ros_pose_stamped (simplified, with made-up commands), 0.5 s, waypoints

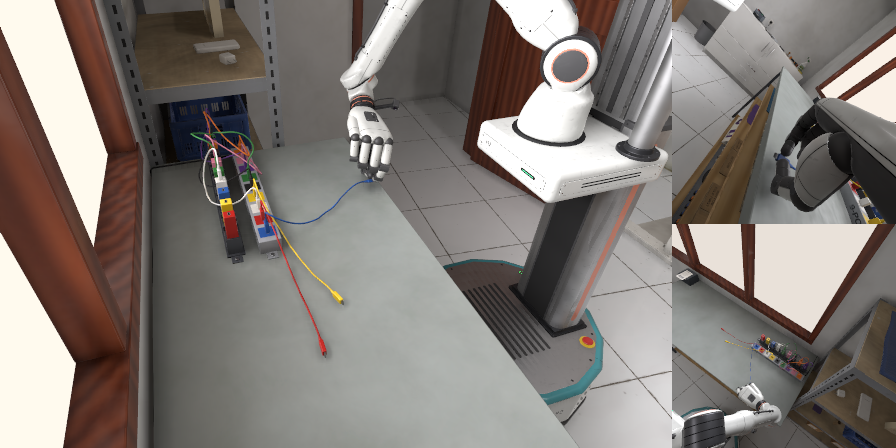R 477 -118 17, 22 33 -92, 1 94 34, 0, tips 24 52 155, 26 80 156, 9 62 96, -14 58 85, -31 57 77. Base. Camera 882 820 651, -25 -76 -61, -95 31 0
pose: {position: {x: 0.4775, y: -0.1181, z: 0.0174}, orientation: {x: 0.023, y: 0.979, z: 0.169, w: 0.108}}
gripper: {position: 0.0000}
thumb: {thumb_x: 0.0245, thumb_y: 0.0518, thumb_z: 0.1547}
index: {index_x: 0.0260, index_y: 0.0801, index_z: 0.1564}
middle: {middle_x: 0.0092, middle_y: 0.0621, middle_z: 0.0961}
ring: {ring_x: -0.0137, ring_y: 0.0583, ring_z: 0.0850}
little: {little_x: -0.0307, little_y: 0.0573, little_z: 0.0769}
base: {forward: 0.0000, left: 0.0000, turn_left: 0.000}

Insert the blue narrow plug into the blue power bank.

pose: {position: {x: 0.4618, y: -0.0847, z: 0.0187}, orientation: {x: 0.114, y: 0.939, z: 0.299, w: 0.128}}
thumb: {thumb_x: 0.0253, thumb_y: 0.0557, thumb_z: 0.1529}
index: {index_x: 0.0268, index_y: 0.0759, index_z: 0.1546}
middle: {middle_x: 0.0093, middle_y: 0.0634, middle_z: 0.0929}
ring: {ring_x: -0.0144, ring_y: 0.0599, ring_z: 0.0824}
little: {little_x: -0.0297, little_y: 0.0584, little_z: 0.0747}
base: {forward: 0.0000, left: 0.0003, turn_left: 0.000}
